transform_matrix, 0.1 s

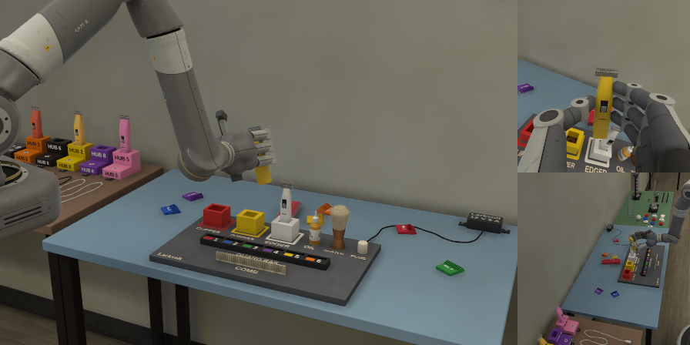R 728 -77 248, 95 22 -22, 29 -90 32, 25, tips 0 -25 175, 30 22 177, 0 23 178, -30 23 177. Base. Camera -470 -1024 732, 74 58 -33, 62 -79 0
matrix: 0.131 0.285 0.949 0.728 0.372 -0.902 0.220 -0.077 0.919 0.325 -0.224 0.248; gripper: 0.025; thumb: 0.000 -0.025 0.175; index: 0.030 0.022 0.177; middle: 0.000 0.023 0.178; ring: -0.030 0.023 0.177
base: 0.000 0.000 0.000

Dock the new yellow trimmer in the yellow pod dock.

matrix: 0.098 0.236 0.967 0.733 0.092 -0.969 0.228 -0.053 0.991 0.067 -0.117 0.236; gripper: 0.010; thumb: 0.000 -0.009 0.169; index: 0.030 0.015 0.175; middle: 0.000 0.012 0.175; ring: -0.030 0.014 0.175
